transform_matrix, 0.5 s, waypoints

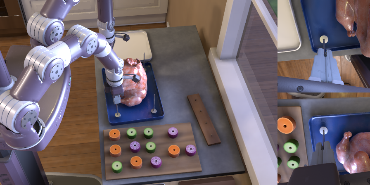R 300 196 933, 0 1 -100, -34 94 1, 4. L 237 460 928, 1 1 -100, -11 -99 -1, 4. Base. Camera 465 -837 2195, -4 65 -76, 100 7 0
right matrix: -0.940 -0.342 0.004 0.300 -0.342 0.940 0.007 0.196 -0.006 0.006 -1.000 0.933; gripper: 0.004
left matrix: 0.994 -0.112 0.005 0.237 -0.112 -0.994 0.013 0.460 0.004 -0.014 -1.000 0.928; gripper: 0.004
base: 0.000 0.000 0.000

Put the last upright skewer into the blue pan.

right matrix: -0.939 -0.343 0.004 0.300 -0.343 0.939 0.006 0.196 -0.006 0.005 -1.000 0.933; gripper: 0.000
left matrix: 0.348 -0.937 0.002 0.237 -0.937 -0.348 0.011 0.460 -0.009 -0.006 -1.000 0.926; gripper: 0.000
